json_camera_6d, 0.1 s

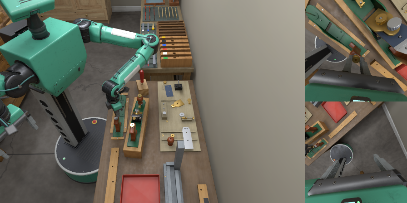R -441 128 679, 1 65 76, -44 68 -58, 110. L -212 70 1205, 1 65 76, 51 65 -57, 23. Base. Camera 1116, -1 -65 -76
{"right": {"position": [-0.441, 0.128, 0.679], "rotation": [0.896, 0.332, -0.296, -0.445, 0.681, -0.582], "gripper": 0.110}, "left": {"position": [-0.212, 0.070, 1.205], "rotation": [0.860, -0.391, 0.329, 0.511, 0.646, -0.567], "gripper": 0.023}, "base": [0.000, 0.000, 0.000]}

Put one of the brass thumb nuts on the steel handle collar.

{"right": {"position": [-0.441, 0.128, 0.679], "rotation": [0.896, 0.331, -0.297, -0.445, 0.681, -0.582], "gripper": 0.110}, "left": {"position": [-0.213, 0.072, 1.205], "rotation": [0.860, -0.391, 0.328, 0.511, 0.647, -0.566], "gripper": 0.017}, "base": [0.000, 0.000, 0.000]}
